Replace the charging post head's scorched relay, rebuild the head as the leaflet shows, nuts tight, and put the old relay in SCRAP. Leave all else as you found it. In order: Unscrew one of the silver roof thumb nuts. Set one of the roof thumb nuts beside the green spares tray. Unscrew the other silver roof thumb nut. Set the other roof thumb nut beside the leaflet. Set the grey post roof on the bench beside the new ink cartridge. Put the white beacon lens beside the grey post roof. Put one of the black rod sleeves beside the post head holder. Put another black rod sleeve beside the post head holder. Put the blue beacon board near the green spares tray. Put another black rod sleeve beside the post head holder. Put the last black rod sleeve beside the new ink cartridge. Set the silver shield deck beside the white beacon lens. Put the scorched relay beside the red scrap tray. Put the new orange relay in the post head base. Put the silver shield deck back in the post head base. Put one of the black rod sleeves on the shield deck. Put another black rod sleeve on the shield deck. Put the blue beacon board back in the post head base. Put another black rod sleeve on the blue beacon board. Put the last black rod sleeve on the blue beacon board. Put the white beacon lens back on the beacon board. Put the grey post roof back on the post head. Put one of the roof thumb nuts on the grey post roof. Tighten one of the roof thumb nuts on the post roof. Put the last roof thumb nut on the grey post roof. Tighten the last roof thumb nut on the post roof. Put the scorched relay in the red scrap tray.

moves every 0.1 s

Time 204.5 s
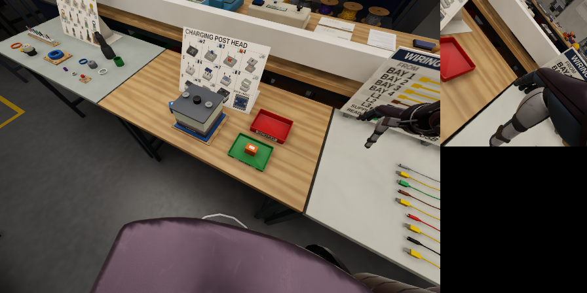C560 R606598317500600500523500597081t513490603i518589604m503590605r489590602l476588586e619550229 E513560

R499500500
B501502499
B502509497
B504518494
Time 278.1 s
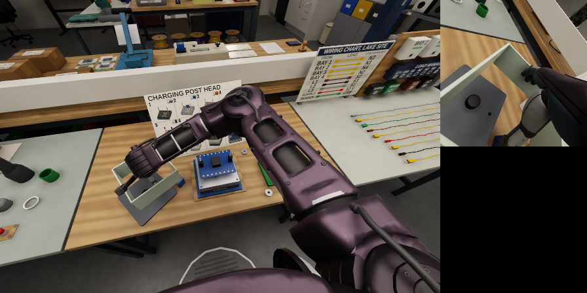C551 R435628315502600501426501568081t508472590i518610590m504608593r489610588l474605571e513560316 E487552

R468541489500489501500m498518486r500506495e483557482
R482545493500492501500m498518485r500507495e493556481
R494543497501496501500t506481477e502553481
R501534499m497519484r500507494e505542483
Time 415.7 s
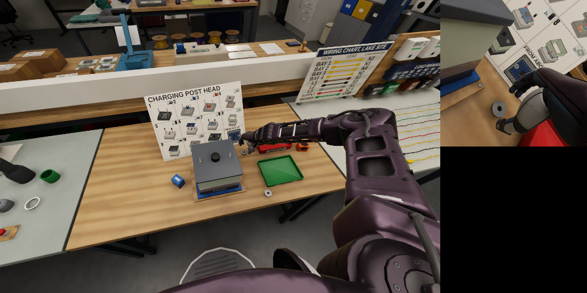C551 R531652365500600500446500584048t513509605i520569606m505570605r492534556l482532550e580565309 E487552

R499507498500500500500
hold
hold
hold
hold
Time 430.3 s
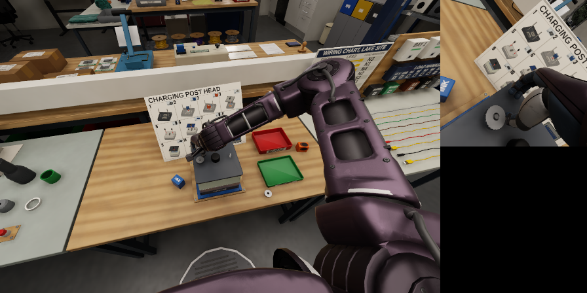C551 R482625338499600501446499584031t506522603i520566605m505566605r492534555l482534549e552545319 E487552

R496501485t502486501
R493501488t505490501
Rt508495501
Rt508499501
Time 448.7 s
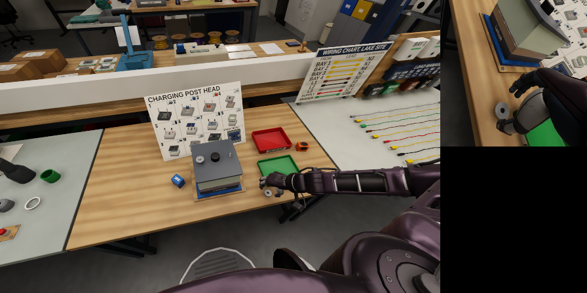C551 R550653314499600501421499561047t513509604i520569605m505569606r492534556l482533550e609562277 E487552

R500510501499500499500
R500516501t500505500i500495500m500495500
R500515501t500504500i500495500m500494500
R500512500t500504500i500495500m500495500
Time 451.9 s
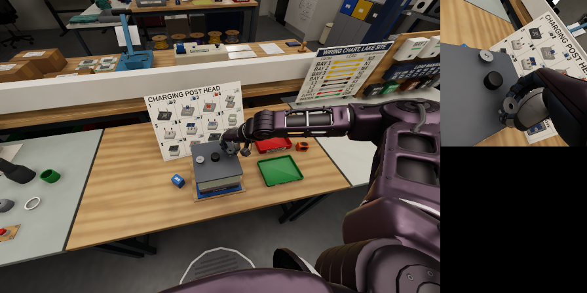C551 R510620338500600500421500561024t513519604i520555605m505555605r491536547l482535543e588555304 E487552

R500501498502500499500e500497500
R499502498e500500500
R500503498e499502500
R500504499e499503500
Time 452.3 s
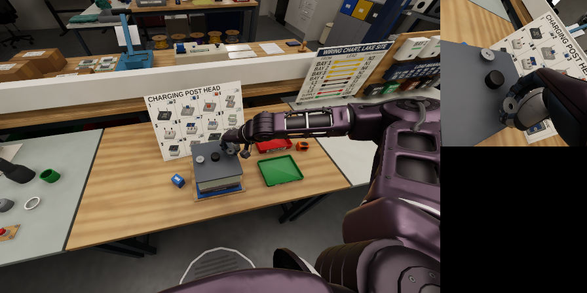C551 R510621338501600502421500561024t513519604i520555605m505555605r492536547l482535543e588554304 E487552

R499504499
R499502499
hold
hold
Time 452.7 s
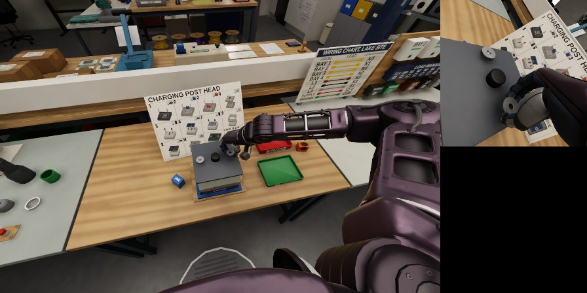C551 R510623338501600502421500561024t513519604i520555605m505555605r492536547l482535543e588556304 E487552

R499502499
R499505499
R499505499
R499503499500503499500
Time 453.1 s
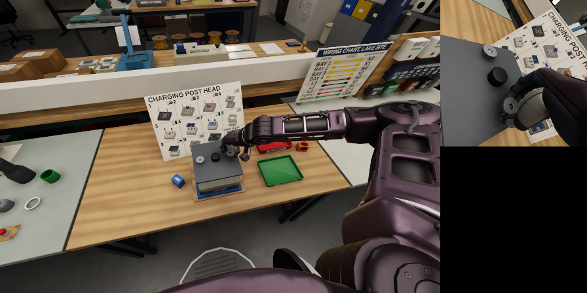C551 R510624338501600501421500561024t513519604i520555605m505555605r491536547l482535543e588557304 E487552

R499501499500521499500
R499500499500541500500
R499500500501551500500t501512497
R499500500501552500500e472511518
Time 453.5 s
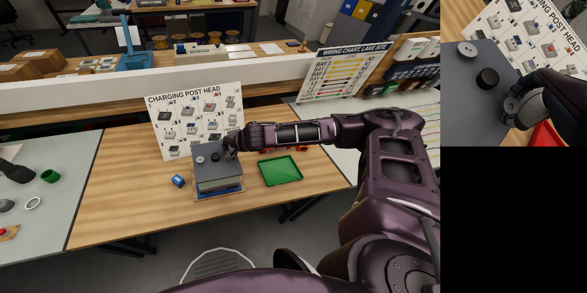C551 R510625339502600500460501591023t512520604i520555605m505556605r492536547l482535543e583563307 E487552

R498500499500546500500e463488524
R497500499500539500500e453460528
R498499500501534499500
R500499500501520499500t504511498m500490497e466465512
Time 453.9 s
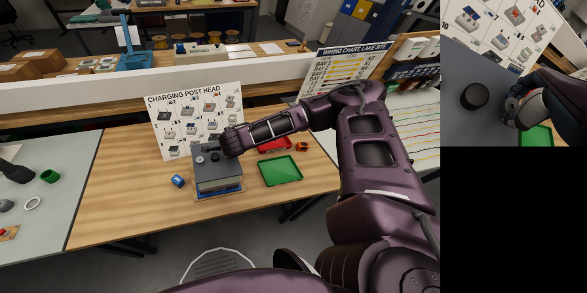C551 R510625339501600500519500598023t510520604i520555605m505557605r492536547l482535543e565551317 E487552

R500499499500507499500
R500499499
hold
Rt502508499i500497500m500494498
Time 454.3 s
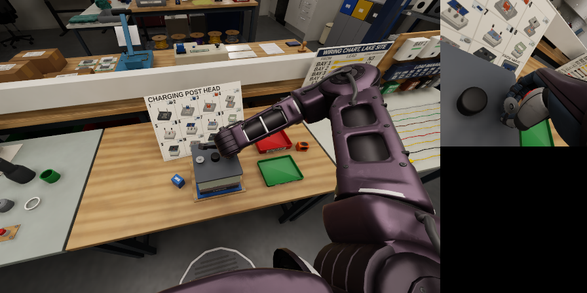C551 R510624339502600500524500597023t512520604i520555605m505556605r492536547l482535543e562547318 E487552

R498500499t500503500i500499500m500499500
Rt499499500i500501500m500502500e496495501
Rt500497500i500504500m500504500
R499500499500495500500t500495500i500506500m500507500e500492499
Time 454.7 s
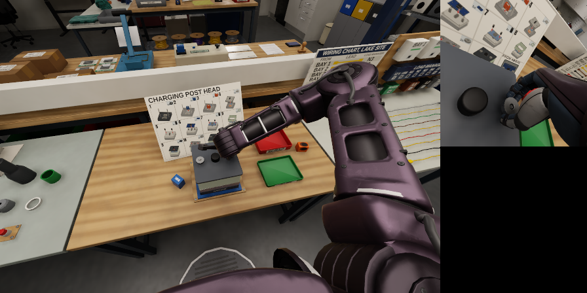C551 R510625339502600500524500597026t511518605i520556605m505558606r492536547l482535543e561546318 E487552

R500499498500475501500t501493499i500509500m500509499r500498502l500499503e520494492
R501498497500456502500t501496500m500506500r500498505e544502483
R502498496500447502500r500499504l501498503e557515475
R500498498500449501500r500500503l500499504e547518476
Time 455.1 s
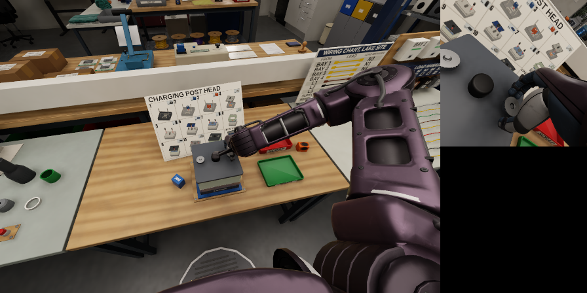C551 R510625338501600499481501598040t512512604i520564605m505566605r492534550l482534546e576547312 E487552

R491498503501469501500r500500502
R483498508501489501500l500500503
R481499509r500500502
R486499509t500502500
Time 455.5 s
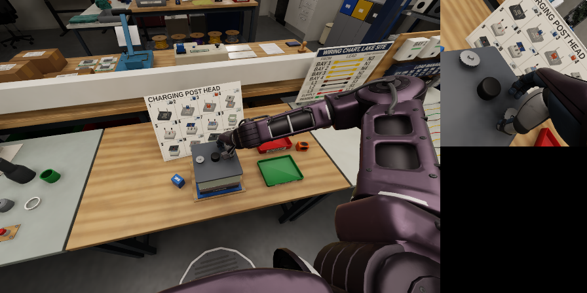C551 R505624340500600500446500584046t513508605i520565605m505566606r492534553l482533549e577549311 E487552

R492499512t500506500r500500502
R498499514t499507499
R503499514t497507499
R508500513t494507499r500500501
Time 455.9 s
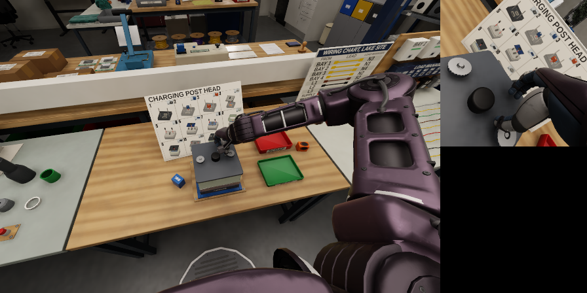C551 R503624346500600500446500584040t519513604i520565605m505566606r492534555l482533550e575548313 E487552

R513500509t491504499
R515500503t491500500
R515501496t492497500
R511500491t496495501
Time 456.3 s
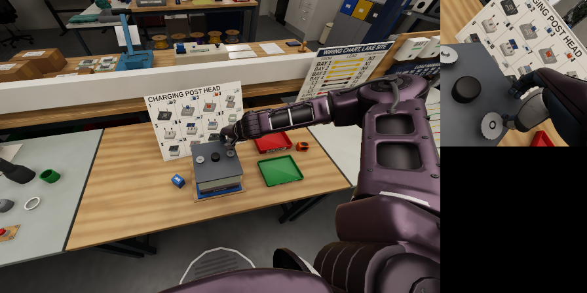C551 R509624347500600500446500584034t510519603i520565605m505566606r492534555l482533550e579548310 E487552

R506499487t499494501
R501499486t501495501
R497500486t503495501
R493500488t505497501
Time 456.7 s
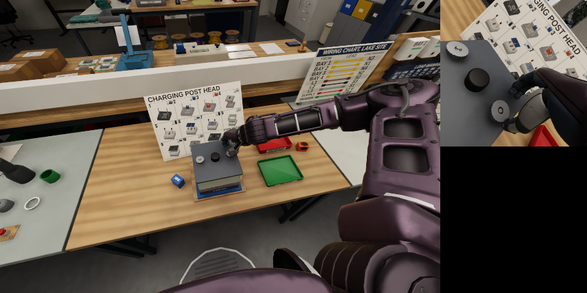C551 R510624342500600500446499584041t506513604i520565605m505566606r492534556l482533550e581549309 E487552

R494500492t506498500
Rt507501500
Rt505502500
Rt504503500
R498499500t504504500
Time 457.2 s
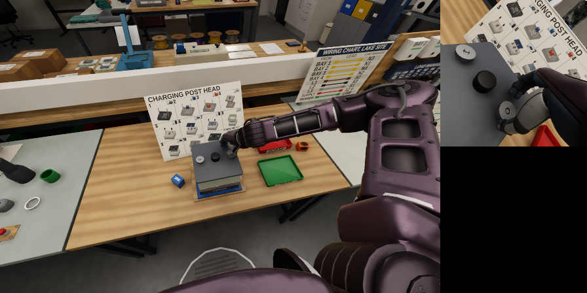C551 R509624341500600500446500584044t512509605i520565605m505566606r492534556l482533550e581549309 E487552

R492499499t503505500
R487499500t503506500
R486499503t503507500
R487500507t502509500
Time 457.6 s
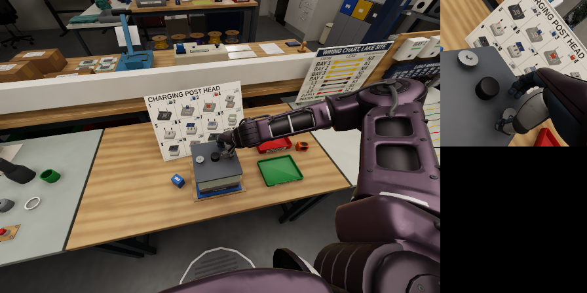C551 R505624341500600500446500584045t515508605i520565605m505566606r492534556l482533550e578550311 E487552

R492500511t500510499
R497500512t498510499e494495503
R502500512t496506499
R507499510
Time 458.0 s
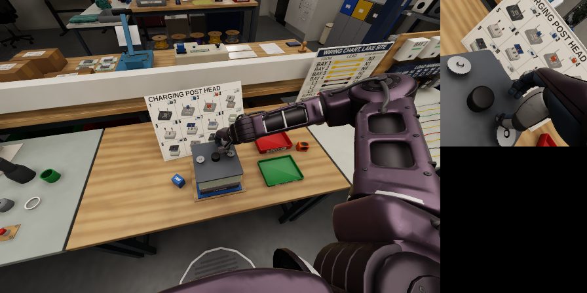C551 R504624345500600500446500584036t519517604i520565605m505566606r492534556l482533550e575548313 E487552

R511500507t492502500
R512500503t492498500
R512500497t493495500
R510500492t495492501
